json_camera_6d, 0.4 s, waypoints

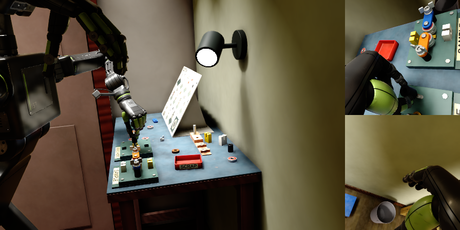R -137 -74 479, 7 96 26, 100 -5 -8, 96, tips 15 -12 123, 21 106 124, 4 106 125, -13 107 122, -28 104 102. L -147 77 1176, 8 96 26, -70 -13 70, 7, tips 15 -31 125, 16 -62 126, 7 -44 67, -10 -41 60, -22 -40 54. Base. Camera 459, -8 -96 -26
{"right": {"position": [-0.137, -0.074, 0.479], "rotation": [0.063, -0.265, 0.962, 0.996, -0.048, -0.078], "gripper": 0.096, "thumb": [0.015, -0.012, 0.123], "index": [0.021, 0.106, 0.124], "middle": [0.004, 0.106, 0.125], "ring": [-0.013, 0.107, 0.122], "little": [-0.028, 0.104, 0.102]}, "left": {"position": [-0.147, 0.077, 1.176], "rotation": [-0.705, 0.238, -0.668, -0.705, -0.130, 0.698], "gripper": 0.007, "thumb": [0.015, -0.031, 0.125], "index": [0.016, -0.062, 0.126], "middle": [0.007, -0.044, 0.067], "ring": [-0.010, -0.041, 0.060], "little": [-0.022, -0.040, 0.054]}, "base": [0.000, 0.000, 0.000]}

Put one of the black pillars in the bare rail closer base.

{"right": {"position": [-0.137, -0.074, 0.479], "rotation": [0.063, -0.265, 0.962, 0.996, -0.048, -0.078], "gripper": 0.096, "thumb": [0.015, -0.012, 0.123], "index": [0.021, 0.106, 0.124], "middle": [0.004, 0.106, 0.125], "ring": [-0.013, 0.107, 0.122], "little": [-0.028, 0.104, 0.102]}, "left": {"position": [-0.146, 0.087, 1.179], "rotation": [-0.705, 0.238, -0.668, -0.705, -0.129, 0.697], "gripper": 0.000, "thumb": [0.015, -0.037, 0.123], "index": [0.016, -0.055, 0.124], "middle": [0.007, -0.044, 0.067], "ring": [-0.010, -0.041, 0.060], "little": [-0.021, -0.040, 0.054]}, "base": [0.000, 0.000, 0.000]}
